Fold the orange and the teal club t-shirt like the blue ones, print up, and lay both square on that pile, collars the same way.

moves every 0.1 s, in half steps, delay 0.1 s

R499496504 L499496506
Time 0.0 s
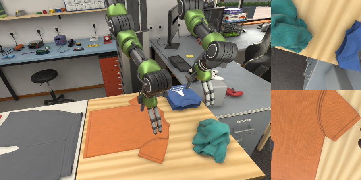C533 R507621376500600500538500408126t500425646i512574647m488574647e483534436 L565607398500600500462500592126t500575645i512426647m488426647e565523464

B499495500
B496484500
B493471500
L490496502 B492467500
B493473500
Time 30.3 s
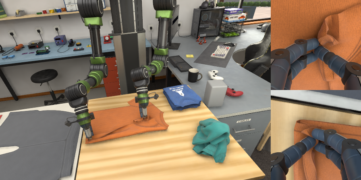C533 R433650383500600500460500592000t500491645i512503646m488504647e434609484 L502650414500600500515500401000t500506645i512496647m488497647e537610508

R498498511t500484501i500520501m500519500 L501500512t500518501i500483500m500481500
R498498511t500481502i500521501m500520501 L499500513t500521501i500480500m500479500
R498498511t500489501i500512501m500512501 L499500513t500512501i500488501m500487501
R498500511t500496500i500504500m500504500 L499500513t500504500i500495500m500495500
R499500513 L499500513
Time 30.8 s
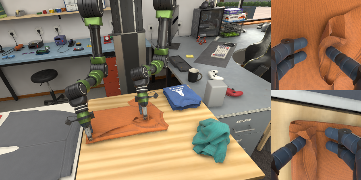C533 R432650385500600500460500592032t500475646i512523647m488524647e434609486 L502650416500600500514500401031t500525645i512477646m488477646e538610509

R499498513t500501500 L498498511t500499500
R499498513 L498498511
R498498511 L500498510
R498500511 L501500512
hold
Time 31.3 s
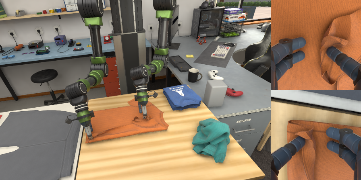C533 R431650387500600500460500592032t500475646i512524647m488524647e434609487 L501650418500600500514500401031t500525645i512477647m488476646e538610511

hold
hold
hold
hold
hold
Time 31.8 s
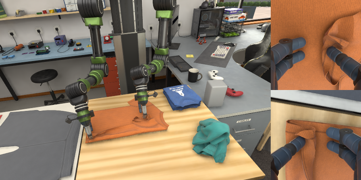C533 R431651387500600500460500592032t500475646i512524647m488524647e434610488 L501650419500600500514500401031t500525645i512477647m488476646e539610511

R500494502 L500496502
R501492504 L501492504
R501490504 L499490504
R501490504 L499490506
R501492506 L500492508
R500492508 L501492512
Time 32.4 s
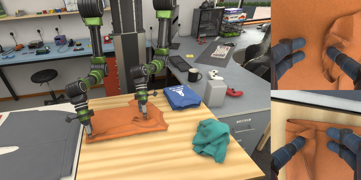C533 R431649388500600500460500592032t500475646i512524647m488524647e434610488 L501649419500600500514500401031t500525645i512477647m488476646e539610511

R499492513 L500492516
R498492517 L497492521
R499492521 L496494526
R498494525 L497494530
R497492531 L497492533
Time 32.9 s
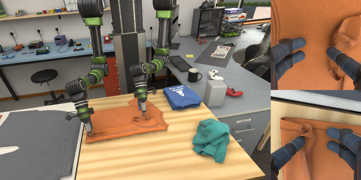C533 R431648390499600500460500592032t500475646i512524647m488524647e434610490 L501648423500600500514500401031t500525645i512477647m488476646e540611513

R496490536 L496490538
R495482542 L495484542
R495476548 L494478545
R494470555 L494472546
R495466559 L494466546
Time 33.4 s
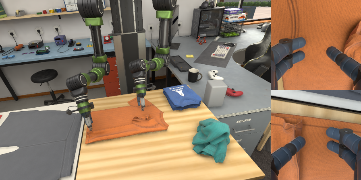C533 R430645398500600500460500592032t500475646i512524647m488524647e434611496 L500645431500600500515500401031t500525645i512477647m488476646e542611518

R495464559 L495464548
R495466557 L496466546
R497474540 L496476534
R499486523
L499496506
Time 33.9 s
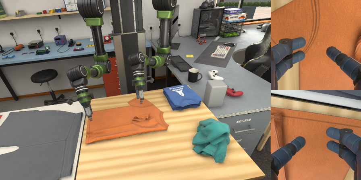C533 R429639408500600500460500592032t500475646i512524647m488524647e435611505 L499639439500600500514500401031t500525645i512477647m488476646e544611522

hold
hold
R500498502
L500498500
R499500506 L501500487
R498502511 L501500471502500500500
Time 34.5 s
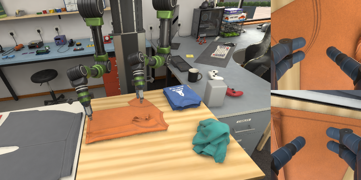C533 R429639409499600500460500592032t500475646i512524647m488524647e435611505 L499639439500600500514500401031t500525645i512477647m488476646e544611522

R497504515 L503500452504500501500
R498504519 L504500439504500501500
R497504523 L508502428504500501500
R496506528 L507504422506500501500
R497506531 L508506418506500501500
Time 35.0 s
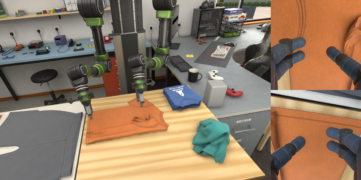C533 R428640411500600500460500592032t500475646i512524647m488524647e436611508 L499639430499600503514503401031t500525645i512477647m488476646e540611515

R496508534 L508508420506500501500
R496508534 L509510422504500501500
R496510536 L508514426504500501500
R496508536 L507520433504500501500
R496508536 L506526439504500501500
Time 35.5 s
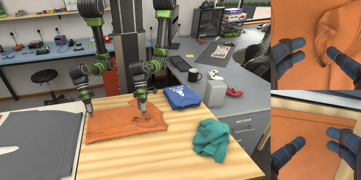C533 R427642418500600500460500592032t500475646i512524647m488524647e437611515 L500641413499600508514508401031t500525645i512477647m488476646e534608501

R496508536 L506528455504500501500
R496508534 L503528470
R497508533 L501526487
R497508531 L501522496
R497506530 L500518500
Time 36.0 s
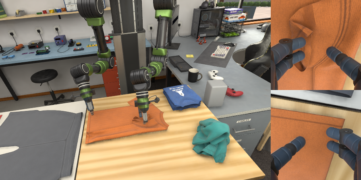C533 R426644424500600500460500592032t500475646i512524647m488524647e439610522 L501647404498599511514511402031t500525645i512477647m488476646e532606494

R498506525 L500516502
R499504521 L500514502
R500504516 L500512502
hold
R499500506
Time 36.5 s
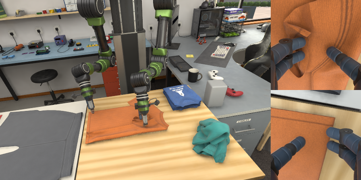C533 R426645429500600500460500592032t500475646i512524647m488524647e441609526 L501650404498599511514511402031t500525645i512477647m488476646e533606494

hold
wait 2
L501498504t500509500i500491500m500491500
L501498506t500517500i500483500m500483500
L502500508498500500500t500528499i500476500m500476500
L500500508t500528499i500480500m500480500
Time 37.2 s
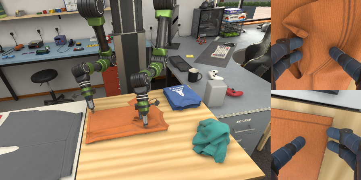C533 R426645430500600500460500592032t500475646i512524647m488524647e441609527 L501651404498599511514511402045t500532645i512470647m488469647e533606494

L500500508t500523498
L500500508498500500500t500515498
L500500508
L499498506498500499500t500502500
L499498506t500498501
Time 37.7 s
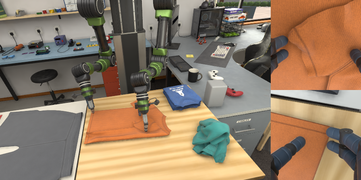C533 R426645430500600500460500592032t500475646i512524647m488524647e441609527 L501651405498600509514509401095t500562644i512450647m488450647e533607496

L499498506498500499500t500496501
L500498508498500500500t500492501
L500498508t500491501
L500498508498500500500t500491501
L500500508t500495501
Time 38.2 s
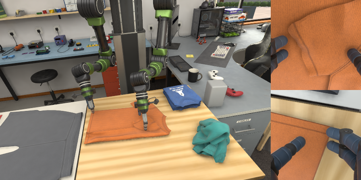C533 R426645430500600500460500592032t500475646i512524647m488524647e441609527 L501651406499600508514508401089t500556645i512450647m488450647e534607498

L502500508t500498500
L502500508498500500500
L500498508
L500498508498500499500
L500498508498500499500
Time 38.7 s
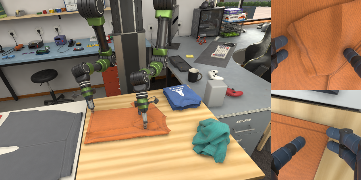C533 R426645430500600500460500592032t500475646i512524647m488524647e441609527 L501651408499600507514507401084t500552645i512450647m488450647e534608499

hold
L499500506498500500500
hold
hold
L500498502
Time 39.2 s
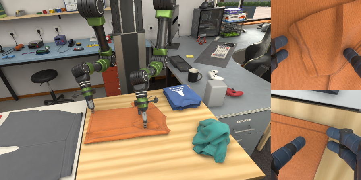C533 R426645430500600500460500592032t500475646i512524647m488524647e441609527 L501651409499600505514505401084t500552645i512450647m488450647e534608500

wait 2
L500494502
L501490504
R503500503 L501482504
L501480506
hold
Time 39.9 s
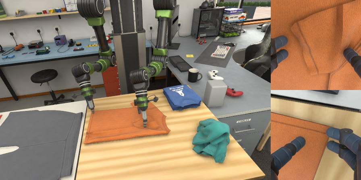C533 R426645430500600500460500592032t500475646i512524647m488524647e441609527 L501649409499600505514505401084t500551645i512450647m488450647e534608500

L501490504498500500500
hold
L500498502
hold
hold
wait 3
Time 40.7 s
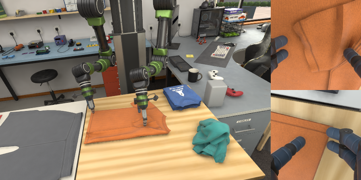C533 R426645430500600500460500592032t500475646i512524647m488524647e441609527 L501648409499600505514505401084t500551645i512450647m488450647e534608501

L501490506t500491500i500508500m500509500
R503500503500502500500 L502482510t500487500i500512500m500512500
L501476514t500487500i500512500m500512500
R505502503 L500476518498500499500t500488500i500512500m500512500
R505502503 L500478529t500488500i500512500m500512500
R505502505500502500500 L503482540t500488500i500512500m500512500
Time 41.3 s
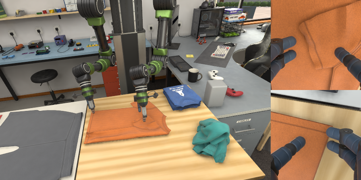C533 R426646430499600500461500592032t500475646i512524647m488524647e441609528 L501644411499600504514504401054t500536645i512464647m488464647e535608502

R505500505 L506484560498500500500t500488500i500512500m500512500
R505500505 L506486579498500500500t500497499i500503499m500503499
R505500505500502500500 L505486600496500501500t500489497i500509498m500509498
R505502505 L506488614t500499500i500502500m500501500
L507490619t500490497i500509498m500508498
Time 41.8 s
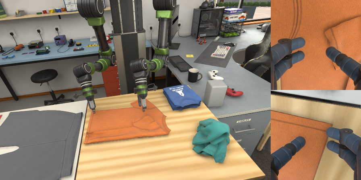C533 R427646431500600501462499593032t500475646i512524647m488524647e441608528 L501641425499600502514502401027t500521644i512477646m488477646e539610512

R505502503500502502500 L509492619498500499500t500502502i500501501m500501501
R505502503 L507492609t500496499i500504499m500504499
R505502503 L506496595t500489497i500509498m500509498
R505502503500502500500 L505500577500500500500t500503501i500498501m500499501
R505502503 L504504561
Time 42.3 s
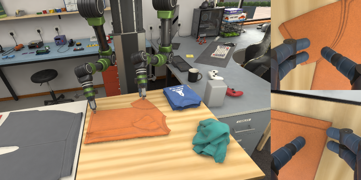C533 R428647431499600501463499593032t500475646i512524647m488524647e441608529 L503640447500600500514500401011t500513642i512485645m488484644e549611529

L503510549498500500500t500509503
R503502503500502500500 L501516541
R503502503 L502520534
L500522529
R503500503 L501524522
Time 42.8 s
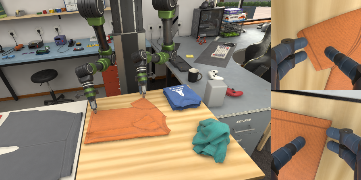C533 R429647431499600501464499593032t500475646i512524647m488524647e441608530 L503643456500600499514499401025t500522645i512479647m488480647e556610536

L500522518
R502500501502502500500 L501520512
L500516510498500500500
hold
R500500502
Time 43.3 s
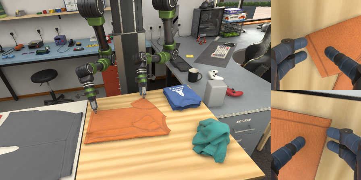C533 R429648432499600502465498594032t500475646i512524647m488524647e441608530 L503647459500600499514499401025t500522645i512479647m488480647e560609538

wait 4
R500500500
hold
hold
R498502500 L498504500
R498506500 L498508500
R498512500 L498514500502500500500
R500514500 L498518500
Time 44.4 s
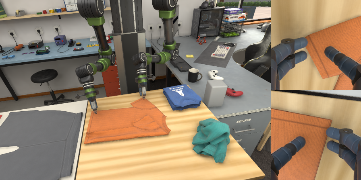C533 R429648432499600502465498594032t500475646i512524647m488524647e441608530 L503648460500600498515498401025t500522645i512479647m488480647e560609538

R500518500 L498520500
R500518500 L498520499502500500500
R500516500 L498516500
R500512500 L498512499
L498508500
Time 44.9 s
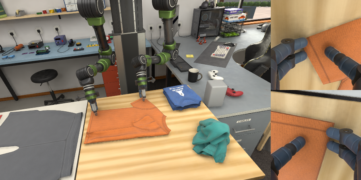C533 R429652431499600502465498594032t500475646i512524647m488524647e441608530 L503652459500600500514500401025t500522645i512479647m488480647e560609538

hold
hold
R501502498t500504500i500496500m500496500 L500502498t500496500i500504500m500504500
R503502493t500505500i500495500m500495500 L501502494i500505500m500505500
R504502491i500495500m500495500 L502502491t500496500i500505500
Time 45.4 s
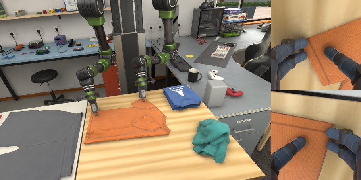C533 R429652431499600501465498594028t500477645i512522647m488522647e441608530 L502652459500600500515500401022t500520645i512481647m488481647e559609538

R504502489t500505500i500495500m500495500 L502502489t500496500i500505500m500505500
R506502488t500504500i500495500m500495500 L502502489t500496500i500505500m500505500
R506502488t500504500i500495500m500495500 L502502489t500497501i500505500m500505500
R506502488t500504501i500495500m500495500 L502502489t500497501i500505500m500505500
R504502489t500503501i500495500m500495500 L502502489t500497501i500505500m500505500
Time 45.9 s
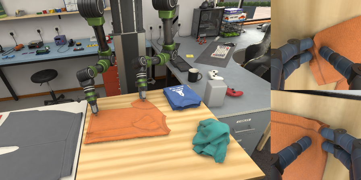C533 R430652429499600502465498594013t500486645i512515647m488515647e440609528 L503652457500600500514500401008t500513645i512488647m488488647e558609537

Rt500503501i500495500m500495500 Lt500496501i500505500m500505500
Rt500504501i500495500m500495500 Lt500496501i500505500m500506500
R502502500t500504501i500494500m500494500 Lt500496501i500505500m500506500
Rt500504501i500494500m500494500 Lt500495500i500506500m500506500
Rt500505500i500494500m500493500 Lt500499499i500506499m500507499
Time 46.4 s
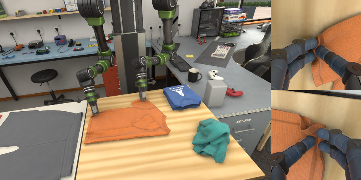C533 R430652427499600502465498594001t500491646i512509647m488510648e439609527 L503652455500600499514500401000t500508646i512493647m488493648e557609537

Rt500501499i500493499m500492499 Lt500494497i500506497m500507497
Ri500491499m500491499 Lt500483492i500513493m500514493
Rt500509496i500492496m500492496 Lt500474485i500520489m500520488
Rt500519491i500486492m500486492 Lt500472483i500522488m500523487
Rt500528485i500480488m500480488
Rt500529483i500478487m500478487 Lt500473484
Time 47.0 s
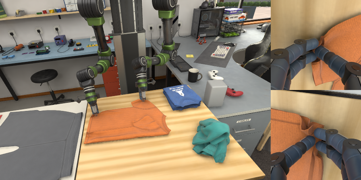C533 R430652427499600502465498594000t500491646i512506648m488506648e439609527 L503652455500600499514500401000t500507645i512495647m488495647e557609537

Ri500478488
Rm500480489
Rt500526484
R498500500 L502498501
R498498500498500500500 L501488498
R498492499 L501476494
R498486499498500499500 L501464485
R497482497498500499500 L499458480
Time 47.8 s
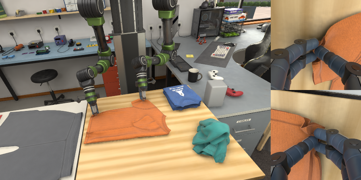C533 R430651427499600501465499594000t500494645i512506647m488503646e439609527 L503650455500600500514500401000t500506645i512495647m488495647e557610536

R497478495 L502458475
R498478492 L502464473
R500480490 L502470473
R500484492 L501480479
L501488487
